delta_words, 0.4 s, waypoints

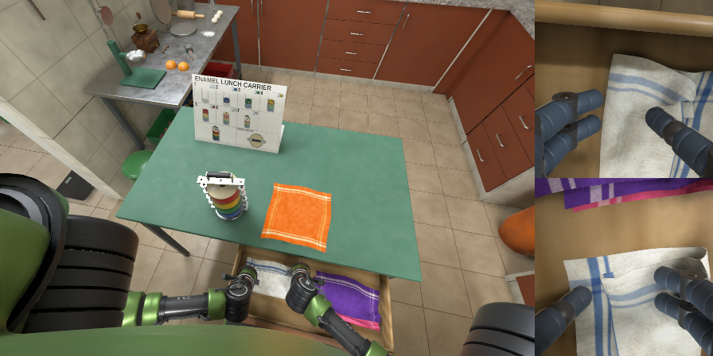R 112 948 121, 0 100 -2, -21 -2 -98, 49, tips 0 -35 145, 12 32 146, -12 32 146. L -68 926 108, 0 100 1, 21 -1 98, 34, tips 0 26 146, 12 -25 147, -12 -25 147. Base. Camera 1670, 0 85 53, 100 0 0

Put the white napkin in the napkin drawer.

R down 1 near 5 open 17t500489500i500506500m500506500 L right 0 open 1t500500500i500500501m500500500 B500500500
